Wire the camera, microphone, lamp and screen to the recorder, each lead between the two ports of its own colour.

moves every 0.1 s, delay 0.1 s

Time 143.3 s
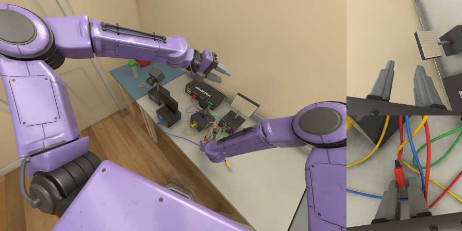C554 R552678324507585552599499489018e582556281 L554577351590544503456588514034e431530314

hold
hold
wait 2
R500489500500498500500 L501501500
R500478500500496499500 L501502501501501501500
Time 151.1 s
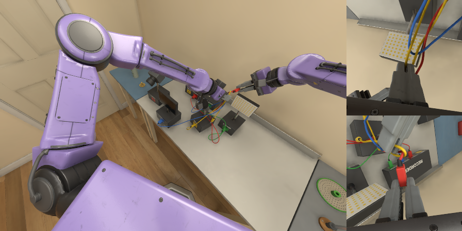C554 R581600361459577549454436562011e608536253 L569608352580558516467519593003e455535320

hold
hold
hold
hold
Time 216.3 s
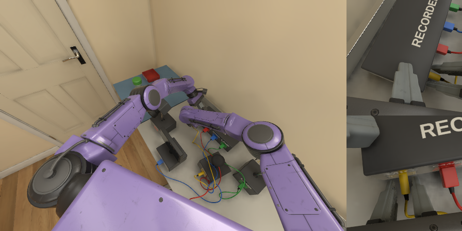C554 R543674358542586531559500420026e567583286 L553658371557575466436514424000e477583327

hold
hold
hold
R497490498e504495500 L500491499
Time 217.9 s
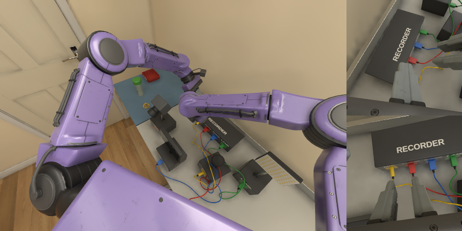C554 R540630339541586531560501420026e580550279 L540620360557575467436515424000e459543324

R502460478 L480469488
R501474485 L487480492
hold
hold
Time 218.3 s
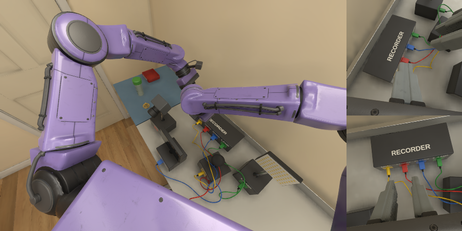C554 R541617332541585531560500420026e584539273 L534610356557575467436515424000e451533319

L500500501
hold
B499500501
B493500504
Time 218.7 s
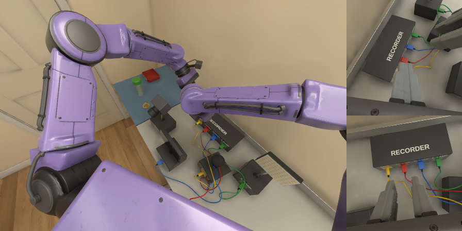C554 R541617331542586531559500420026e584539272 L534610356557575466436514424000e451533319

B481500512
B466500518
B453500520
L496496494 B443500525
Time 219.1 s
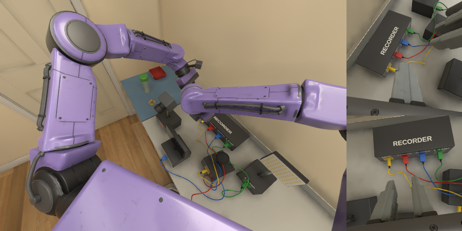C554 R540618331541586530559500420026e584539272 L534611356556575466436513424000e452533319

B436499531
B434499535
B435499535
B440500533
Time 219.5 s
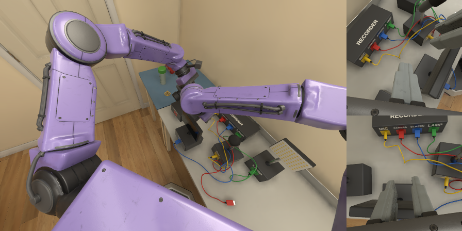C554 R541617332542586531559500420026e586539275 L534610356557575466436514424000e454533323

B447500530
B459501525
B472501518
L504502503 B486501509
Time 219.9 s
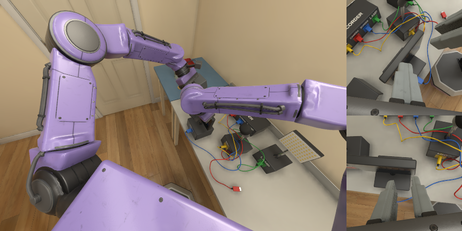C554 R541617332542585531559500420026e585539274 L534609357557575467436515424000e452533321

hold
hold
hold
hold
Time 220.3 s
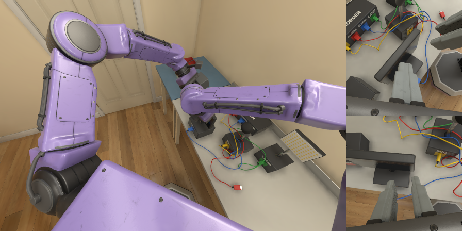C554 R541618331541586530559500420026e583539272 L534610356557575466436514424000e451533318

hold
hold
R501500500
hold
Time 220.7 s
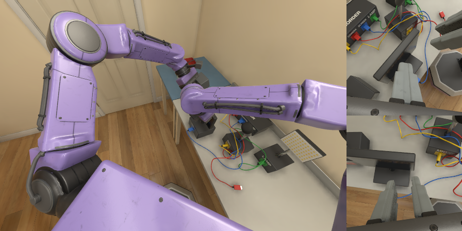C554 R541617332542586531559500420026e584539273 L534610356557575466436514424000e451533319

hold
hold
hold
R509498500500496500474 L502504489500500500539 B500500500
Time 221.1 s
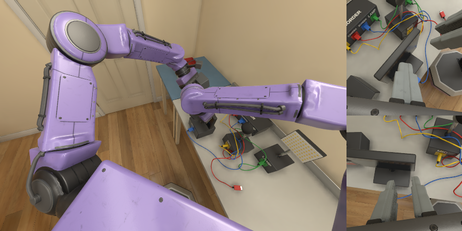C554 R541617331542586531559500420026e584539273 L534610356557575466436514424000e451533319

R519497501501491501500 L505510479
R532495502501485501500 L509518465
R539493501501482501500e552511476 L513522456
R543492501502481501500 L515525449499497499500
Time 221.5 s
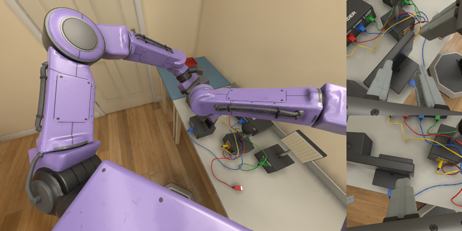C554 R549616332536586537570501429000e596541268 L537615347557575466436514424039e451531317

R544492502502480501500 L516527447498494499500
R544493504503480500500 L518529447497491498500
R543494506503480499500 L519529448496489497500
R542496511504480499500e541526465 L521531449495488496500
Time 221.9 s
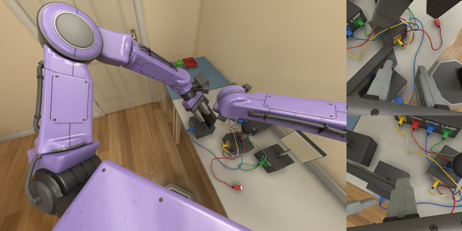C554 R564613333526585547585503447000e613547256 L543624329561573469443513419039e452530317

R539500518504480499500e534528470 L522531450495488496500
R528507527505480498500e522529484 L524532451495488496500
R516512536505480498500e511525497 L524532452495488496500
R502517541506480497500e501522510 L524532453494488496500
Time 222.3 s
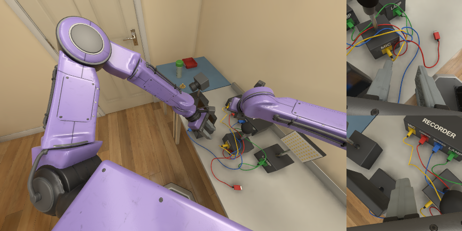C554 R574614340516582555594504466000e621554250 L550634314567569474454511412039e452536321

R494518544506480497500e497523516 L523533453494489496500
R489520544507480497500e493523520 L524533453494489496500
R489520544507481497500 L524533453494488495500
R488521544507483497500 L525532453494488495500
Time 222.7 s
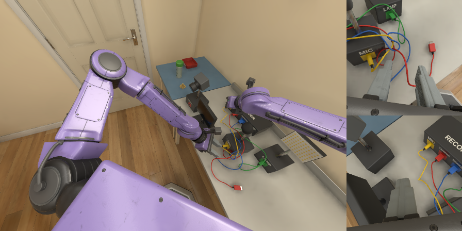C554 R573621354505578562599502489000e621562253 L558645298573564478466506406039e454556330

R487522545507485497500 L525533454494488494500
R486524547505490498500 L525533454494488494500e513588490
R485525549 L524534454493489494500e517582481
R485525550 L524533455493489495500e518575474
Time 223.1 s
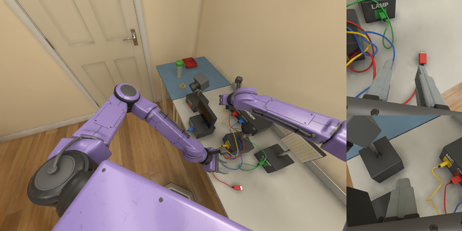C554 R570628369497574567600499505000e616568262 L566656282579559484480501402039e456588332

R485525549 L523532457494491495500e517568469
R486524546 L522530465496493496500
R488520540501500501500 L520526475
R491513527 L514518486
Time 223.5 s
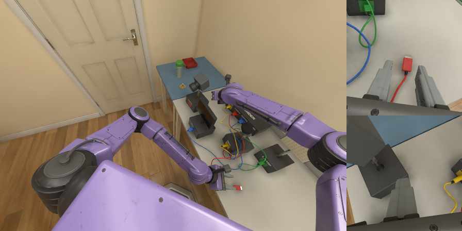C554 R565637386497574568600499505000e603575274 L574667268584554488489496401039e463611323

hold
hold
hold
hold
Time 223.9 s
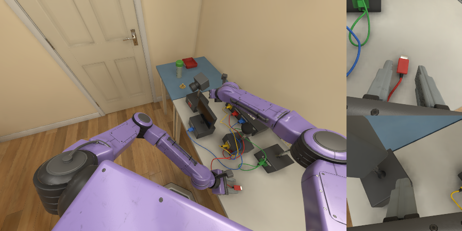C554 R564640391496573568600500505000e596579278 L577670266584553489490495401039e465616319

hold
hold
R499500501
L500501501
hold
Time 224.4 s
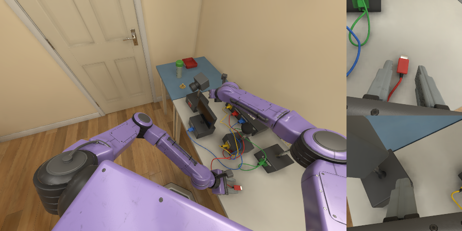C554 R564640391496573568600500505000e596579278 L577670266584553489490495401039e466616319

hold
hold
L508509498
L515517497500501499500
L517520496
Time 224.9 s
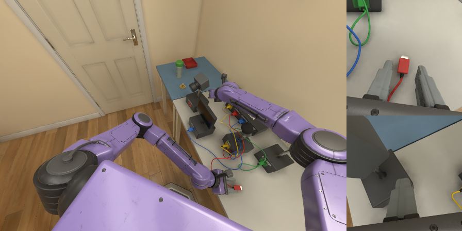C554 R563640391496573568600500505000e596579278 L578672266584553489490496401039e467618317

L512515497
L506508498
hold
hold
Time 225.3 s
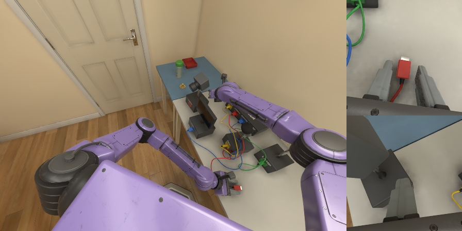C554 R563640391496573568600500505000e596579278 L582677265584552488489496401039e469620314

L500500500500500500461
hold
hold
hold
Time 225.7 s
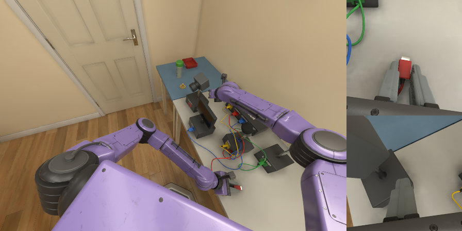C554 R563640391496573568600500505000e596579278 L582677265584552488489496401020e469620314

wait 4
L500499499
hold
hold
hold
R499501501 L500488499
R499503502 L500474500
R499504502 L500456500
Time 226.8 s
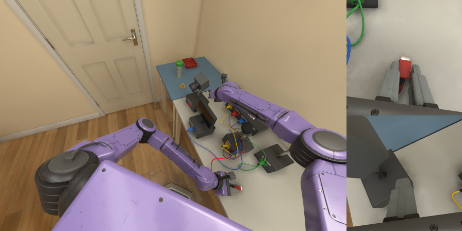C554 R563640391496573568600500505000e596579278 L582676265584552488489496401020e469620314

R499505503e497508501 L499446502
R498505503e496507502 L493439508
R498505504 L487439517
R498506504 L480442526
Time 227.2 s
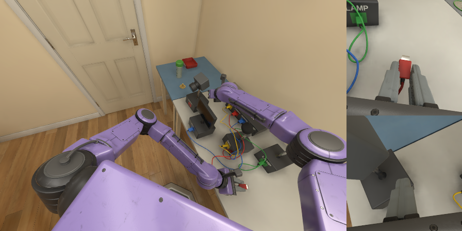C554 R563641392496573568600500505000e594581279 L581657266584552488489496401020e469605324

R497506504 L474448533
R497507504 L469456540
R497507505 L466465546499499500500
R498508505 L464475552499497502500
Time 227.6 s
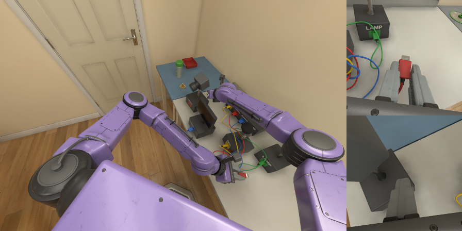C554 R562643393496573568600500505000e592582280 L572640277584552488489496401020e457589331

R498508506 L463483556499494505500
R498509506 L462490559499491507500
R497509506 L461496560500489508500
R498508505 L461500561500488509500
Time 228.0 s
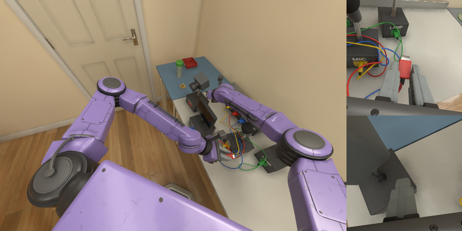C554 R562646395496573568600500505000e589584281 L561634293583556492495494400020e443579333

R497508505 L461503561500487509500
R498508505 L461505562499487509500
R497509506 L462507562500486509500
R498508506 L462508563500486508500
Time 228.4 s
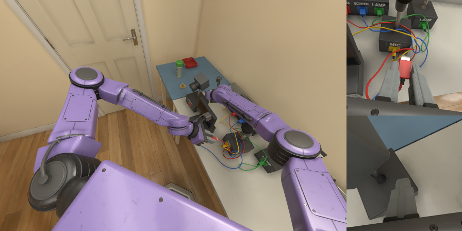C554 R561649397496573568600500505000e586586282 L548634313577564503509494401020e430569330

R498508505 L464509563500486508500
R498507504 L465511563500487508500
R498507503 L467512564501487508500
R499507502 L469514564501487508500
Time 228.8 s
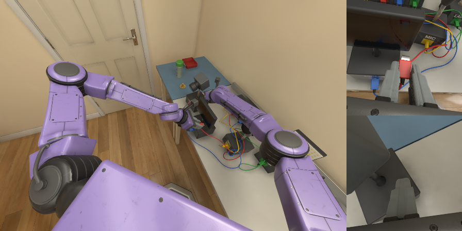C554 R560652399496573568600500505000e581589283 L534638337568571516527496404020e421561326

R500508501 L471515565501486507500
R500507501500499500500 L476518565501489506500
R500507501 L481518561501492504500e507505504
L488513543e507505504
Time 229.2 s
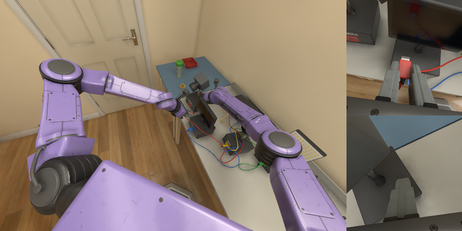C554 R560654400496573568600500506000e579591283 L525643359560576525540499409020e421560326

L494507522
L498501506501499500500
hold
L500499499
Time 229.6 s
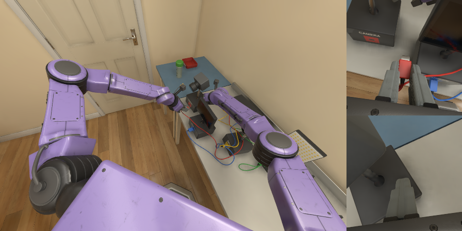C554 R560655400496573568600500506000e578591283 L522646367558577527543500410020e422562327

hold
hold
L500498500
R500499499 L500489500
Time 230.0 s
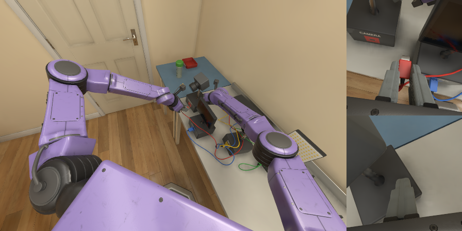C554 R560655400496573568600500506000e578591283 L522646367558577528543500410020e422562327

R500498499 L500482501
R500499500 L502492510
R500502500 L504511521
R500505500 L505530532
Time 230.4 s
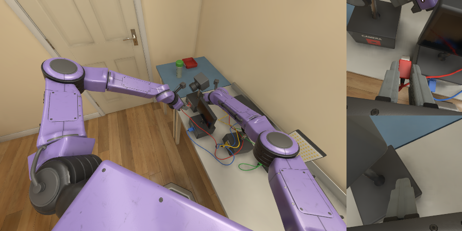C554 R560655400496573568600500506000e578591283 L522642368558576528543500410020e421560326

R500506501 L506540538
R500506501 L505544540
R500504500 L505544541
R500504499 L502538541
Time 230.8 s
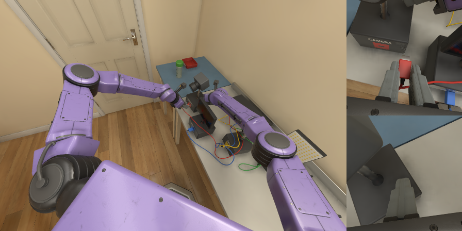C554 R560657399496573568600500506000e577592283 L524654379558577527543500410020e429568330

R500503500 L500533540
R500504500 L500528532
R500503500 L501526522
R500505499 L501518511
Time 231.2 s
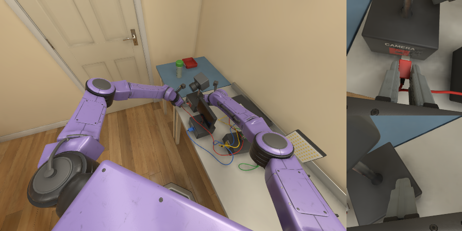C554 R560658400496573568600500506000e576593283 L525666392558577527543499409020e435583332

R500505499 L501509504
hold
R500502500
hold
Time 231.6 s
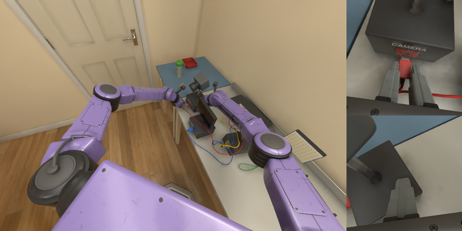C554 R560659400496573568600500506000e575594283 L526670395558576527543500410020e438588332

hold
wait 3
L500500501
L501500502
hold
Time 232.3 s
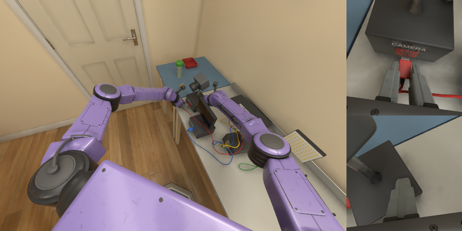C554 R560659400496573568600500506000e575594284 L526670395558576527543500410020e438588332

L501501501
hold
hold
L501504499499500501500
L502506498498500502500
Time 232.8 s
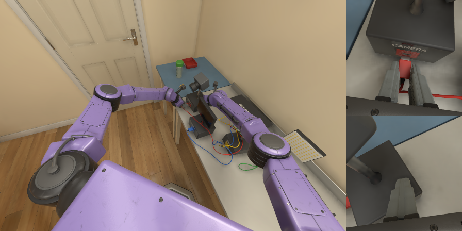C554 R560659400496573568600500506000e575594284 L526670395558577527543500410020e438588332

L503506499
L504503501499500502500
L504501503
L505501503
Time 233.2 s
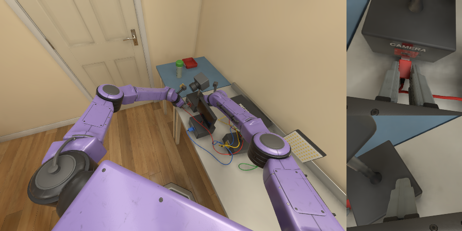C554 R560659400496573568600500506000e575594284 L527672395557578526543499410020e440588332

R500504500 L507501504
R499506500 L509501504
R499509499 L512501505
R498511499 L514501507
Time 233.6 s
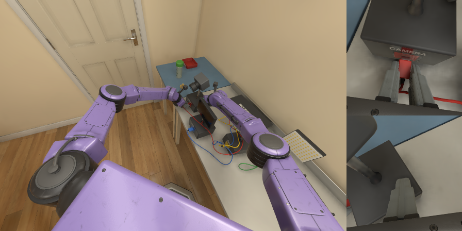C554 R560659400496573569600500506000e575594284 L529672396556579526543499410020e443589333

L517501508
L519501509
R499511500 L518501508
hold
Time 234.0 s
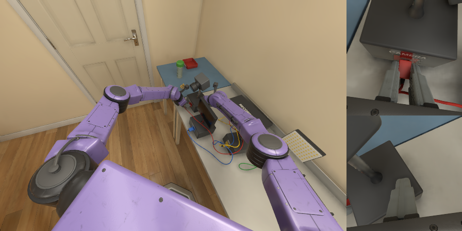C554 R561659401497572569600499506000e575595285 L531672398555580525543499410020e448590333

hold
R499511500498500501500
L515501506
hold
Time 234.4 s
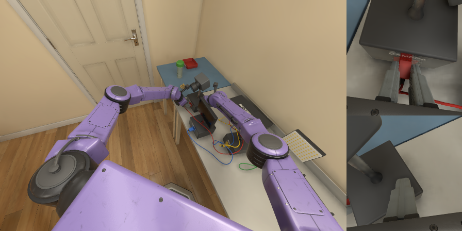C554 R561659401497572569600499505000e576595285 L531672398554580525543499410020e448590333

L515501506
L514501505
R500507500 L508501502
R500504500 L502501499501500497513
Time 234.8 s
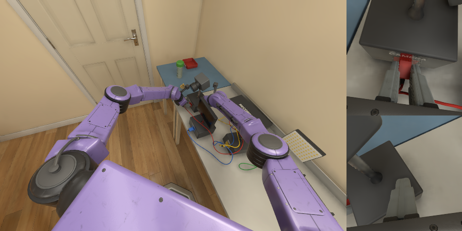C554 R561659401497572569600499505000e576595285 L531672398555580525543499410020e448590333

R499501500498499501500 L500501499
R500498500
R500497500 L497500500
R499497500 L497499500
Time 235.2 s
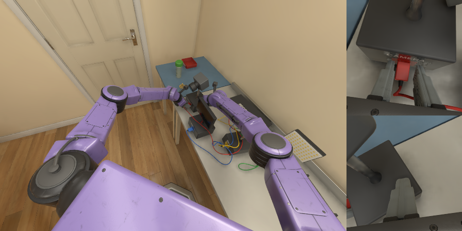C554 R559659399496573568600500506000e576593283 L530672396557578526543499410033e444590332

R498498500
hold
hold
hold
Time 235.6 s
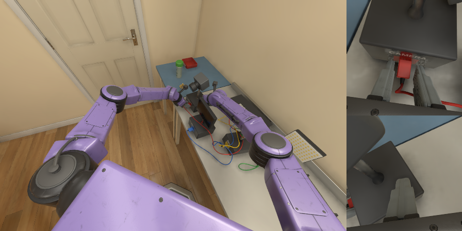C554 R559659400496573568600500506000e576593283 L529672396557578526543499410033e443589332

R501500499 L501500500
R502495499e506500499 L500495499
R502485499 L497486497
R503473496 L492474495
R505462489 L487464494
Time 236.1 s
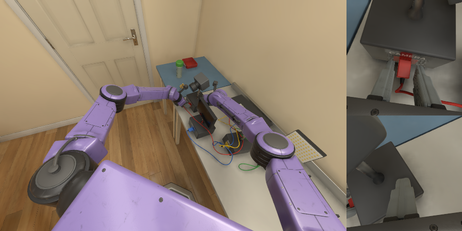C554 R559657399496573568600500506000e577593283 L529670396557578526543499410033e443588332

R510456481500500500540 L484456495500500500537
R513453474500500500540e550466484 L483451498
R515452471500500500540e548467480 L483448503
R516450470500500500530e543470478 L484447509
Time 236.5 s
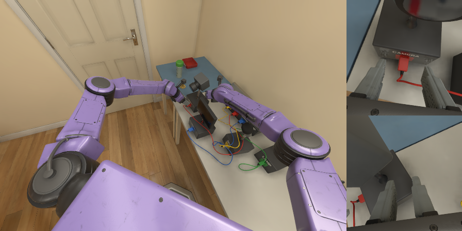C554 R563642393496573568600499506052e595580279 L523655395557578526543499410070e432576331

R515451472 L484448512
R513453473 L485451513
R511458476 L486457511
R509464479 L488463509
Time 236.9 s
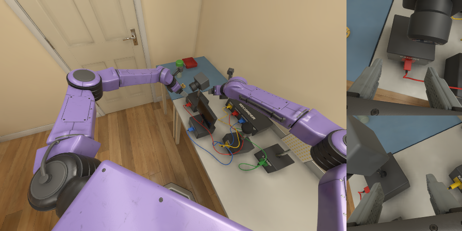C554 R567627385497573569600499506070e604571273 L519639398557578526543499410070e428571330

R507474485e514488486 L492473507
R504485491 L495485504
hold
hold
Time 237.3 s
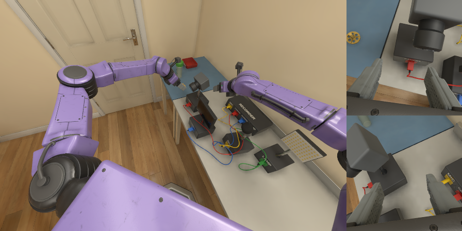C554 R570616379496573569600499506070e610566267 L515629401557578526543499410070e425567329

R500500501
L500500500
hold
hold
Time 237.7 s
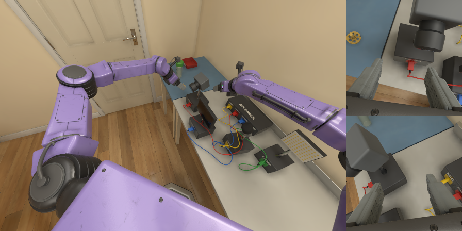C554 R570616379496573568600499506070e610566267 L515629401557578526543499410070e425567329

R501500499
L500500499
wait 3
R493500491500500500460 L501504492500500500465
R486501480500500500460 L502509484
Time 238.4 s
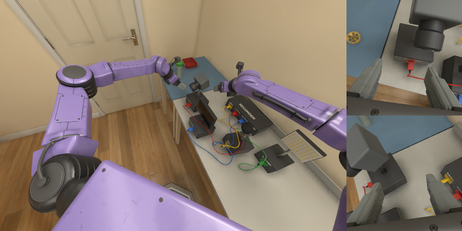C554 R570616379496573568600499506068e610566267 L515629400557578526543499410068e425567329

R476501467499500500460e509493490 L504515473500501500500
R469501457499501500470 L504518466
R464501451499503499500 L505521459500502500500
R462502449498504498500e501485495 L505524456500502499500e490495495
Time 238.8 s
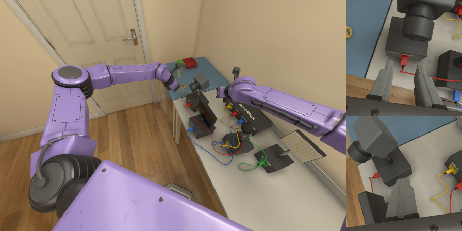C554 R562617368497573568600499506000e613564264 L516634392557578526542499409035e422567328

R461503448498505497500e497486499 L506525454500502499500e491495495
R462506449498505497500e493487503 L506526453500503499500
R466516452498505496500e490490507 L507525453
R472529457498505496500e488499512 L506526453500503500500
